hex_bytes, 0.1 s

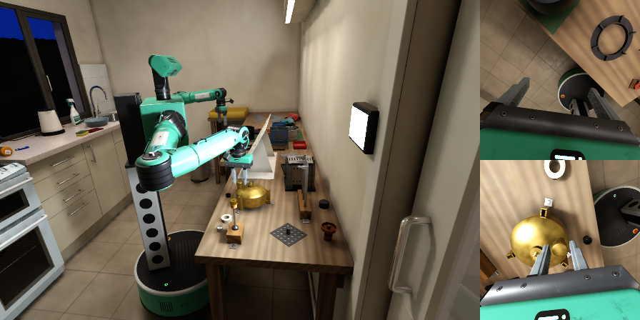R -24 463 947, 0 100 0, -96 0 30, 36. L -149 388 1795, 0 100 0, 40 0 -92, 110. Base. Camera 566, -2 36 93, 100 5 0

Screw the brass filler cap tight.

80080080080280359CACC800800800800800800000800800800
